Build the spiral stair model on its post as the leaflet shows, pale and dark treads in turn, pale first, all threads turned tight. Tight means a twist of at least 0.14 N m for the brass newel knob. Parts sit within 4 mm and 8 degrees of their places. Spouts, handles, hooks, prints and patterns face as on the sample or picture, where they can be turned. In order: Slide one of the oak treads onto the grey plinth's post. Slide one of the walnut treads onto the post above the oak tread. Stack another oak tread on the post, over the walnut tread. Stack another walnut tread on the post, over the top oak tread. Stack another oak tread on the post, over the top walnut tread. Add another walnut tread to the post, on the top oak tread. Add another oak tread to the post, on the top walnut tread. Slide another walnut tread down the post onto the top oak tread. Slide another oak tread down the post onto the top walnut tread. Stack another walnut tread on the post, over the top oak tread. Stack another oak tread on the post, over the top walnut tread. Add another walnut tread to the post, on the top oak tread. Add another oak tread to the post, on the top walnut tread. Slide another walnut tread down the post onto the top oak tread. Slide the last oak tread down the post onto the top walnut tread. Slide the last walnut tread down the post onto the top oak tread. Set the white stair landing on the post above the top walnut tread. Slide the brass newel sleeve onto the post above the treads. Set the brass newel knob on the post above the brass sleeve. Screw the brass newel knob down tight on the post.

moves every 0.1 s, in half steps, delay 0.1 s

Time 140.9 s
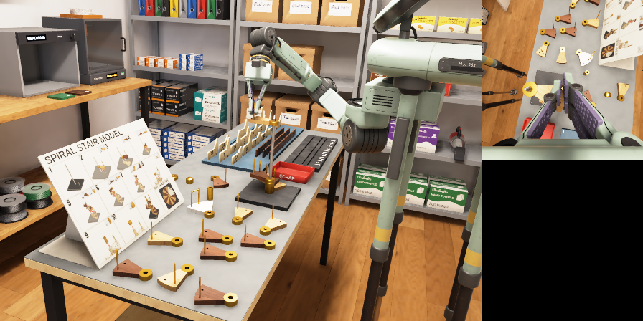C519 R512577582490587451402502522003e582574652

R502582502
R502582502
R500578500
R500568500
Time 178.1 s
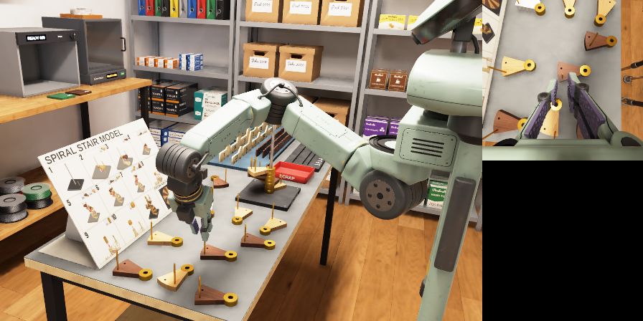C519 R478623472514587548596500470018e522552514

R506538522
R507548526
R507544524
R507534518
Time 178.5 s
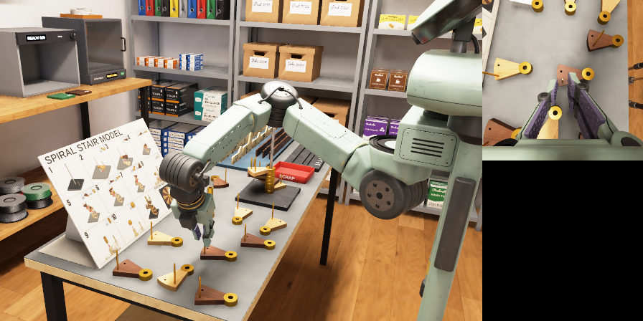C519 R480632477515587548596500470018e524556518

R504522513
R502514509
R501508504
hold
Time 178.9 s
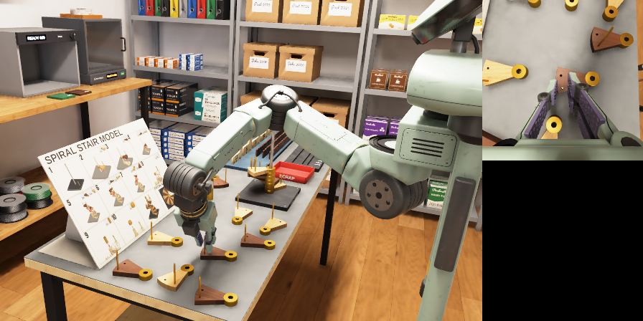C519 R481636479514587548596500470018e524558519

hold
R500500500500500500482
hold
hold
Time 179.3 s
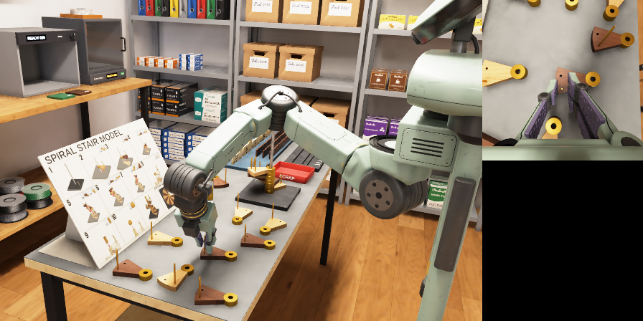C519 R481637479514587548596500470012e524558519

hold
hold
hold
hold
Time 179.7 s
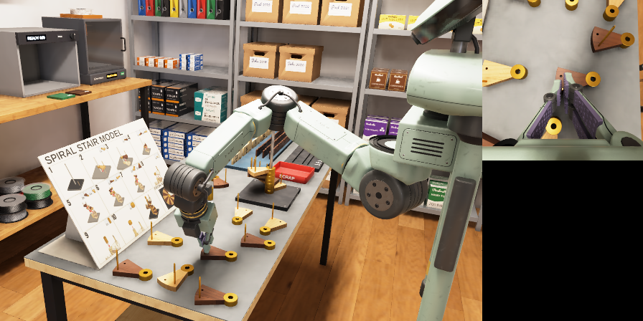C519 R481637479514587548596500471003e524558519

hold
R500488500
R500472502
R505450507500498500500
R507432516500494498500
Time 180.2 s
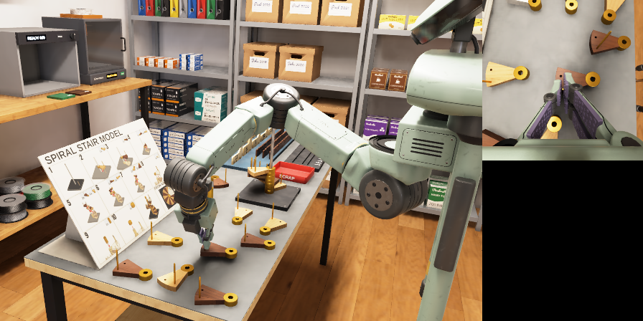C519 R481631480514587548596501471003e527555519

R516418534500486498500
R525416548500480500500
R533418558500474500500e586462540
R537422562502470498500
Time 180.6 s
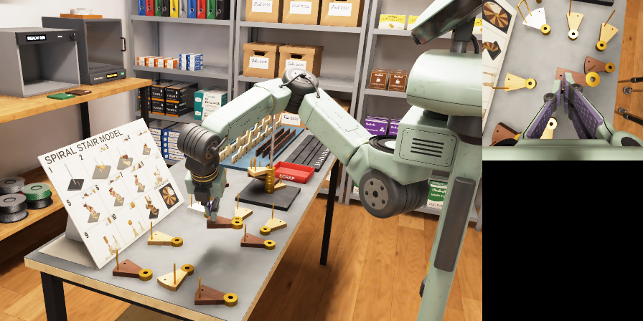C519 R486613489506587549599501486003e542545526

R540428567502468498500
R543430570500466498500
R545436570500466498500
R545438570502468498500e611516536
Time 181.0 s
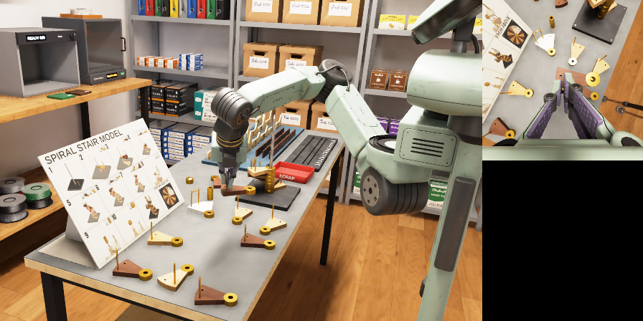C519 R495598504494587549599501511003e566542534

R547440573502468498500e614526533
R549442573500470498500e611530524
R548442575500472500500e607536517
R546444574500474500500
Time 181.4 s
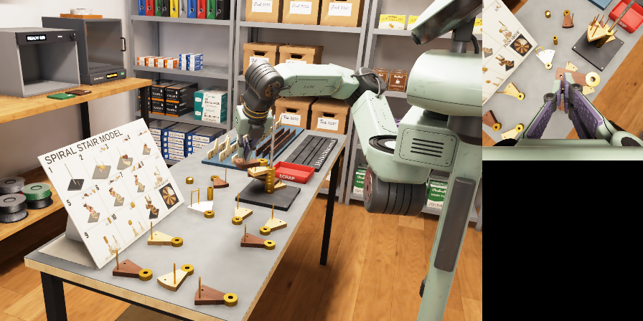C519 R506585520483587546594501533003e591549540

R546444576500474498500e598524497
R546444576502476498500e595508484
R546444576502478500500e580516485
R544446578502478500500e571514483
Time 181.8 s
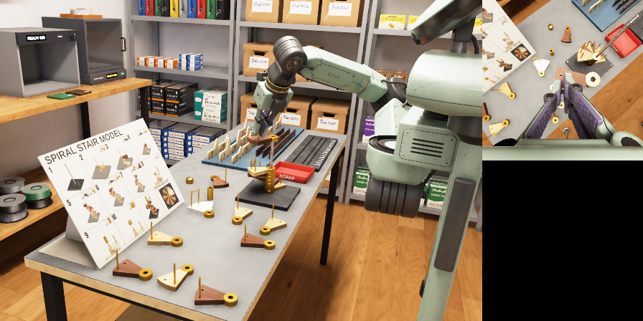C519 R516572536474587543586501550003e611554538

R540448577500480498500e562500478
R536450575500482498500e542502484
R528458565502484500500
R522468555502488500500
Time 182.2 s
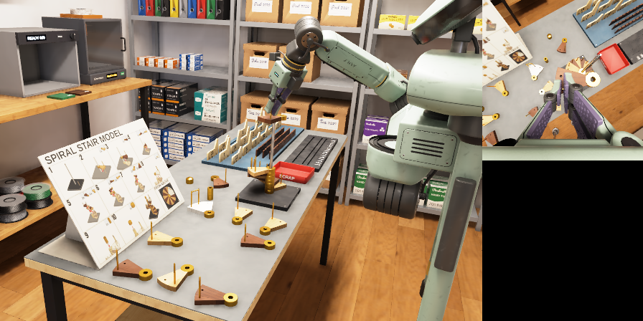C519 R524562552469587538578501562003e620556535

R513480539502492498500
R504490521502494498500
R500496510
hold
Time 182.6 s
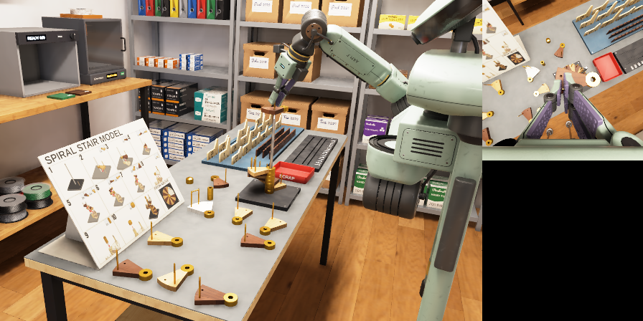C519 R526559558467587537575500566003e621556535

hold
hold
R493504507
R483508515
R473512521
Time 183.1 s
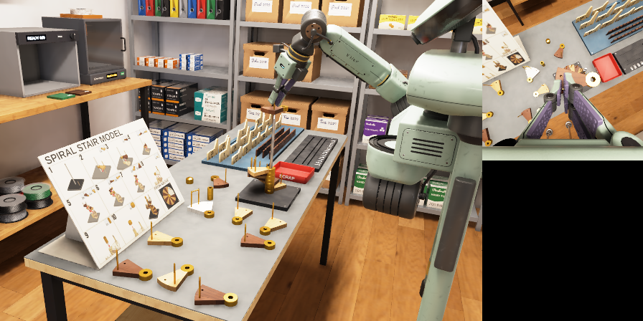C519 R525560559467587537575500566003e620557536

R471516525502500500500
R480520518
R492524509
R498522502
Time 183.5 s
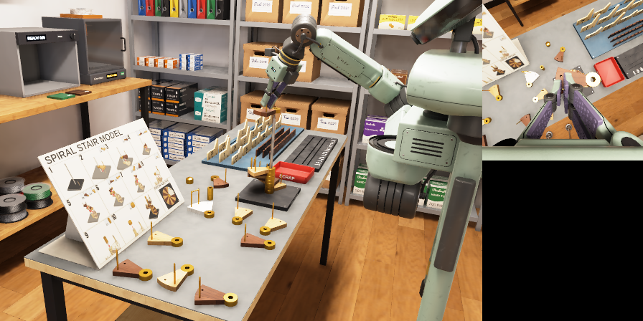C519 R520564564467587538575500566003e617558537

R500520500
R500518500
R500514500
hold
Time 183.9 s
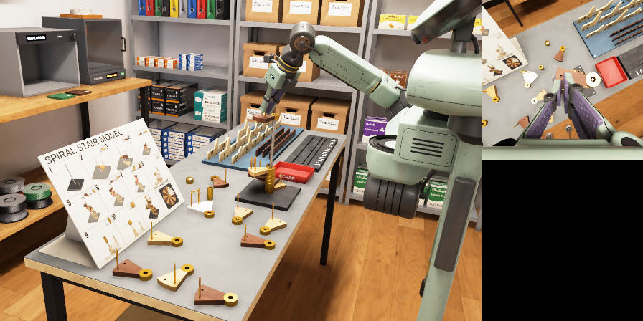C519 R520568564467586538575500566003e618560538

hold
hold
R500512500
R500526500
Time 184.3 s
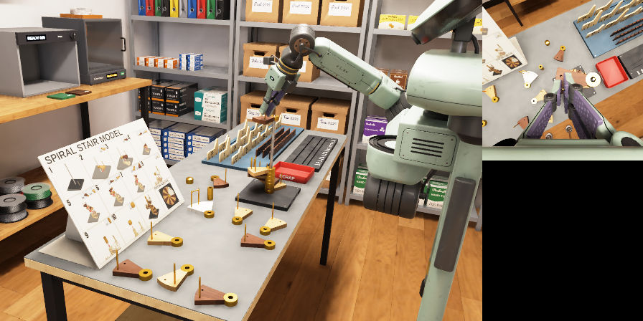C519 R520569564467586538575500566003e618561538

R502546500500498500500
R502564500
R500576500
R500578498500500498500
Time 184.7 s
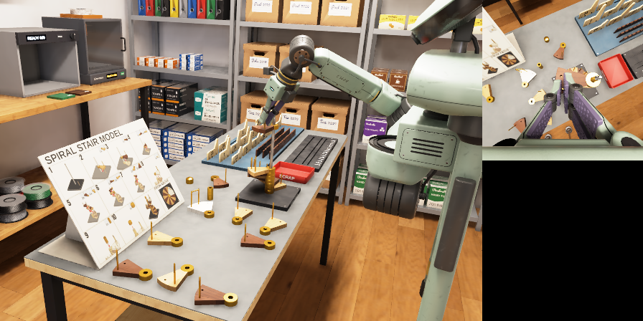C519 R520580564467586538575500566003e622568539

R500568498
R500554500
R500538500
R502522500
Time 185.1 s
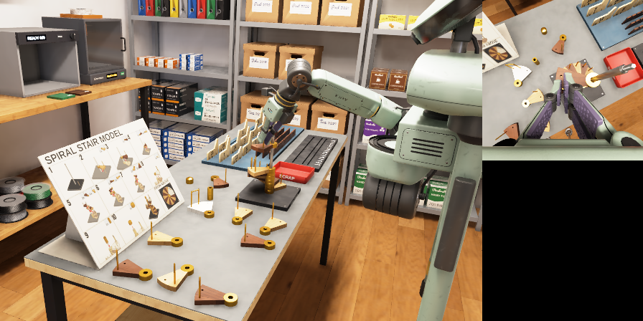C519 R520593564467587538575499566003e624574539

R500510498
hold
R500500500
hold
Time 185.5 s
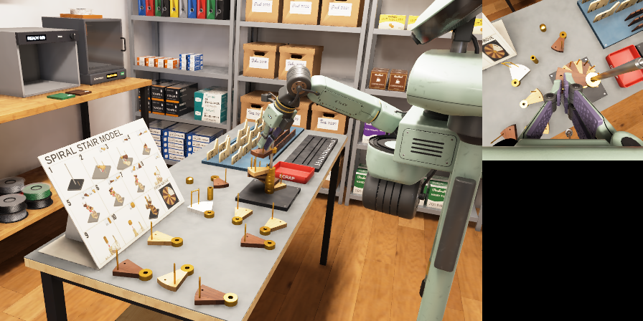C519 R520596564467587538575499566003e624576539

hold
R500498500
hold
R500498500
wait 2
R500502500
R500504500
R500508500
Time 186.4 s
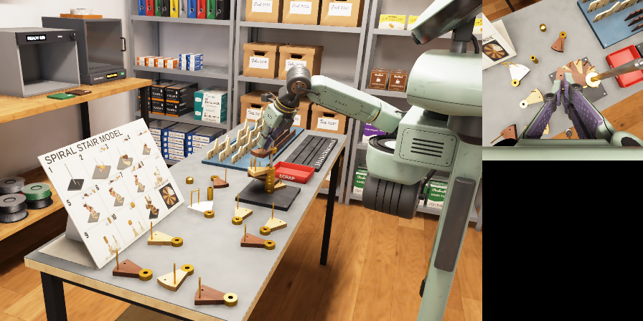C519 R520596564467587538575499566003e624576539

R502510500
R502510500
R500508500
R500506500
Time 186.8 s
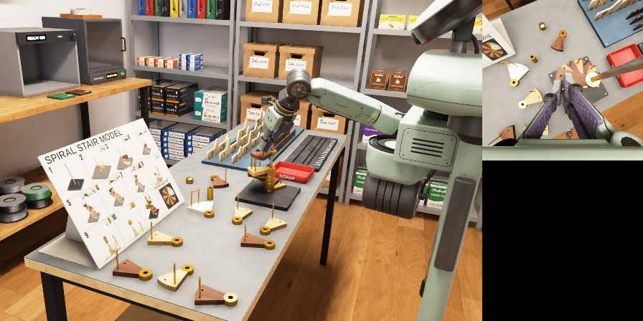C519 R520599564467587538575499566003e625577539

hold
hold
hold
R500508500
R500520500
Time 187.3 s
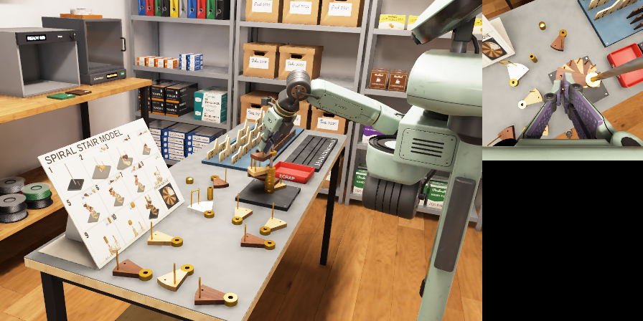C519 R520600564467587538575499566003e625577539

R500532500
R500538500
R500536500e504530501
R502528500e506524499
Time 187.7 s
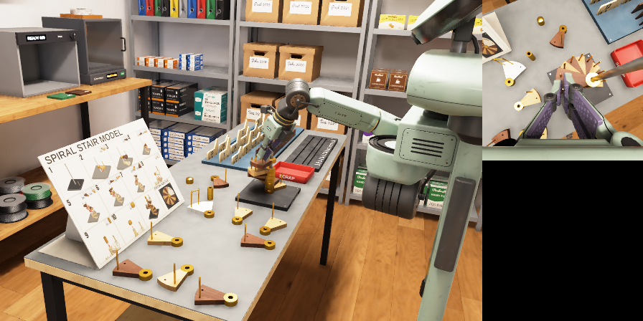C519 R520607564467587538575500566003e626582539

R502518500500498500500
R502512500500498500510
R500506500500500500506
hold
